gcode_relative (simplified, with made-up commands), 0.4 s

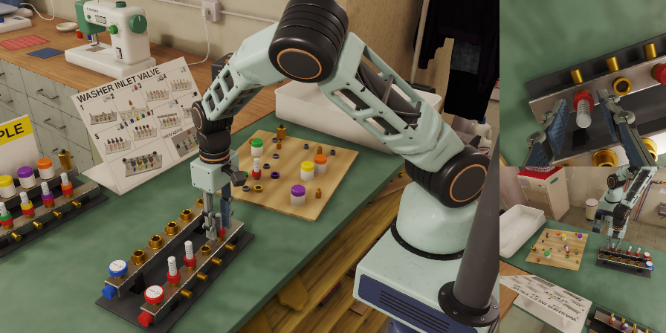R 458 133 81, 0 0 -100, -7 100 0, 42. Base. Camera -152 758 765, 54 -66 -52, -78 -63 -1

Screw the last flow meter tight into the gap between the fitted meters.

G91 G1 X0.1 Y0.0 Z26.0
